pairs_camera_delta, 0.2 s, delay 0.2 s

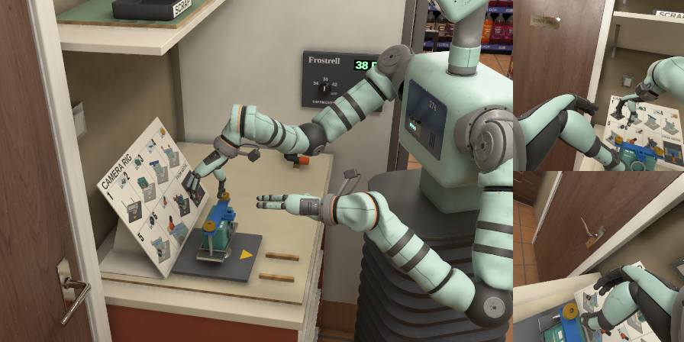R -115 62 1380, 1 88 48, -94 16 -28, 42, tips 12 12 104, 18 66 105, 3 66 106. L 54 67 1256, -42 2 91, 91 5 42, 81, tips 13 10 103, 18 -89 104, 3 -89 105. Base. Camera 952, -1 -88 -48

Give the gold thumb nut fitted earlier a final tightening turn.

R: position x=+0 y=+39 z=+22 rotation rx=+0.0 ry=+0.0 rz=+0.0 thumb thumb_x=+0 thumb_y=-1 thumb_z=+0 | L: position x=+0 y=+0 z=+0 | base forward=+0 left=+0 turn_left=+0.0
